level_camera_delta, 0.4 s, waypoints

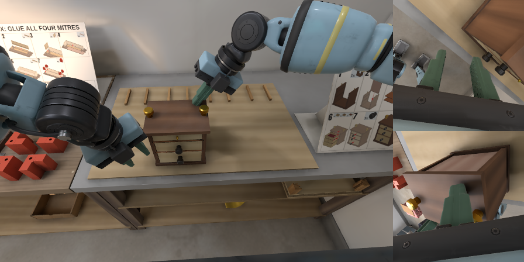R 2 328 387, -54 84 -2, 84 54 5, 0. L -147 382 239, 17 96 23, 80 -27 54, 36. Base. Head -3 50. Camera 519, 0 77 64, 100 0 0

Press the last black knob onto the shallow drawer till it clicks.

R501511500500500498500 L462501548476472475500 B500500500 E500500
